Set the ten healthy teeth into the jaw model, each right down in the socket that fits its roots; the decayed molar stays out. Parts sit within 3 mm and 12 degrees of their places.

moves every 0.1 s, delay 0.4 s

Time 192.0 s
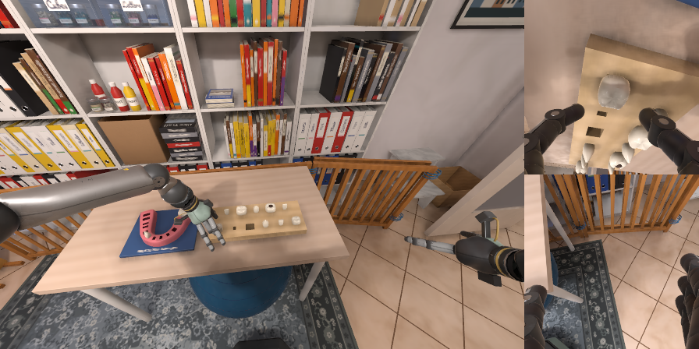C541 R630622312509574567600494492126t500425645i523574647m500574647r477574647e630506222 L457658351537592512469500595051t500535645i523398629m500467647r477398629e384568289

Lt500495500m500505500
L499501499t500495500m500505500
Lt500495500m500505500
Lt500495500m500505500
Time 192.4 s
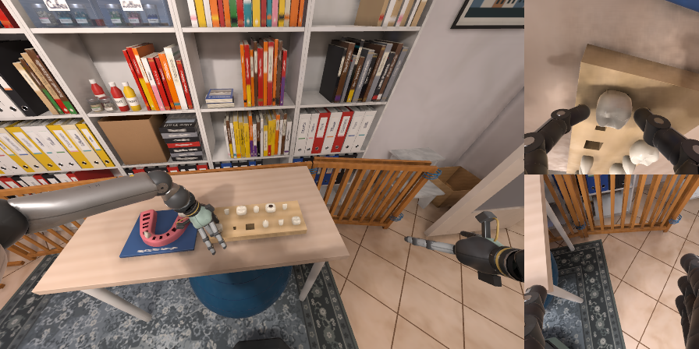C541 R630622312509574567600494492126t500425645i523574647m500574647r477574647e630506222 L457662351537592512469500595040t500530645i523398629m500472647r477398629e384570289

Lt500498499m500504499
Lt500496499i500505504m500507498r500505504
Lt500496498i500506505r500506505
L500497499t500494499i500506505m500508498r500506505
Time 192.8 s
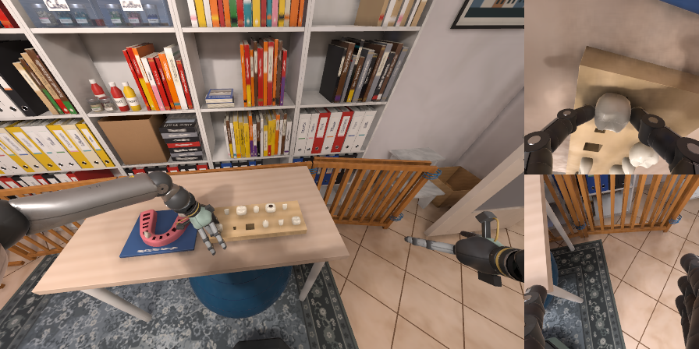C541 R630622312509574567600494492126t500425645i523574647m500574647r477574647e630506222 L457663351537592512469500595031t500525645i523398629m500477647r477398629e384570289

L499491499i500506505r500506505
L499479500i500506505r500506505
L498469500500498500500i500507505r500507505
L496469500500492500500e493482495
L492474500500486500500i500502501r500502501
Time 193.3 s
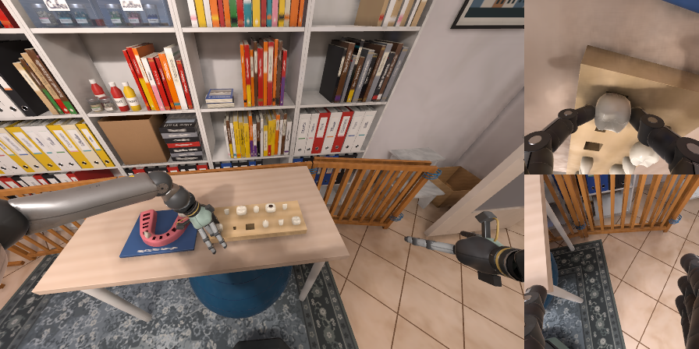C541 R630622312509574567600494492126t500425645i523574647m500574647r477574647e630506222 L457661350537592512469500595030t500525645i523404635m500477647r477404635e384569289

L489480500500482500500i500502501r500502501
L486484501500482500500
L483488502500482500500i500503501r500503501
L482491502500482500500
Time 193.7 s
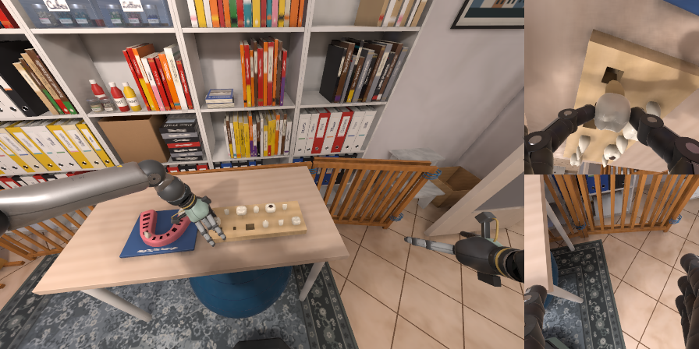C541 R630622312509574567600494492126t500425645i523574647m500574647r477574647e630506222 L455649351536592517458500591030t500525645i523411639m500477647r477411639e380564286

L480493502500482500500
L479496502500482500500
L479498502500482500500
L480499502500482500500
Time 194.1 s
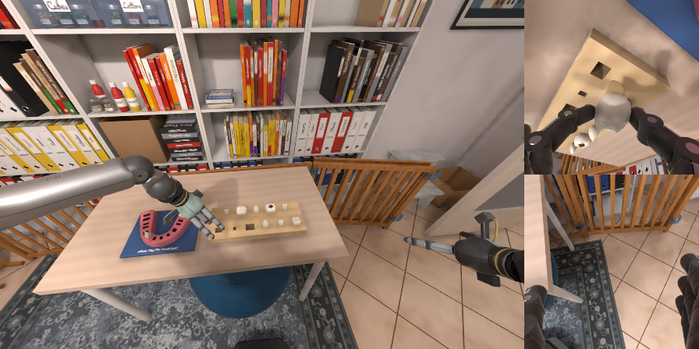C541 R630622312509574567600494492126t500425645i523574647m500574647r477574647e630506222 L448643352530592526435500576030t500525645i523414640m500477647r477414640e376562281

L479500503500481500500
L479500502500481500500
L479500502500482501500e499495498
L479500503500482501500e499494499
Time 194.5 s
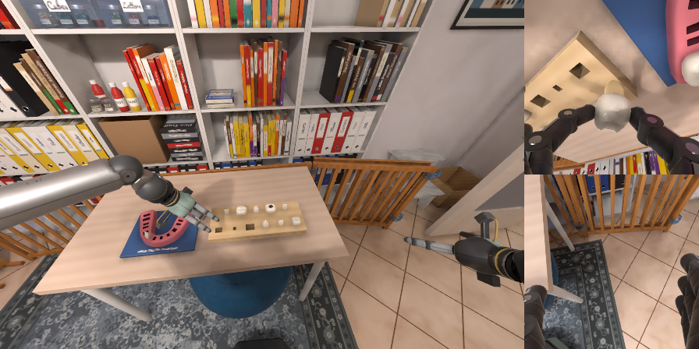C541 R630622312509574567600494492126t500425645i523574647m500574647r477574647e630506223 L439641353522592533417500556030t500525645i523414640m500477647r477414640e373562277

L479500503500482500500
L479500502500482500500
L478501503500481500500
L479503503500482500500
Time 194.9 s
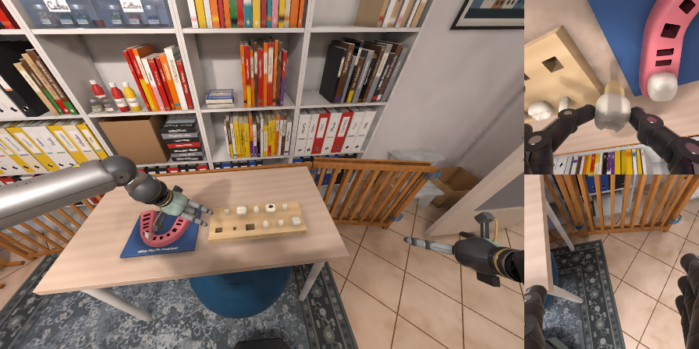C541 R630622312510574567600494492126t500425645i523574647m500574647r477574647e630506223 L430641355512592538405500530030t500525645i523414640m500477647r477414640e372561275

L479505503500488501500
L481507503500493501500
L488506501500496500500
L496502499
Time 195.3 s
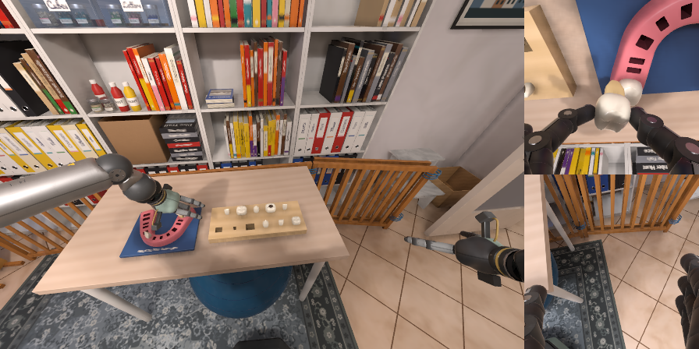C541 R630622312509574567600494492126t500425645i523574647m500574647r477574647e630506222 L421641357502592539400501503030t500525645i523414640m500477647r477414640e371561275

hold
hold
hold
hold
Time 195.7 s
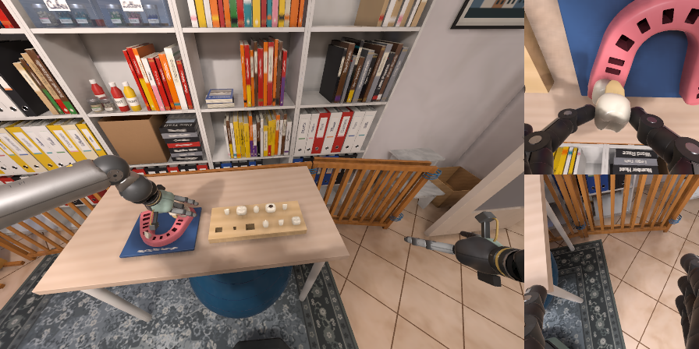C541 R630622312509574567600494492126t500425645i523574647m500574647r477574647e630506222 L415643357499592539400500496030t500525645i523414640m500477647r477414640e371562274

L499508499
L499516499
L499521498
L500521498501501500500
L500518498
L499515499
